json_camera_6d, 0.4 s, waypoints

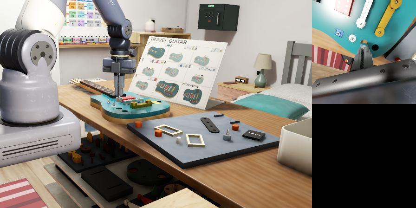R -134 -44 1109, -5 96 26, 98 10 -19, 4. Base. Camera 354, 4 -96 -26
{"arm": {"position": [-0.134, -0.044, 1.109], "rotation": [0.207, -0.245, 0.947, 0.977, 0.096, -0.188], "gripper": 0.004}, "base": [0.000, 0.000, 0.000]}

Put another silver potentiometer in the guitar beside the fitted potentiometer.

{"arm": {"position": [-0.135, -0.027, 1.112], "rotation": [0.206, -0.245, 0.947, 0.977, 0.095, -0.188], "gripper": 0.000}, "base": [0.000, 0.000, 0.000]}
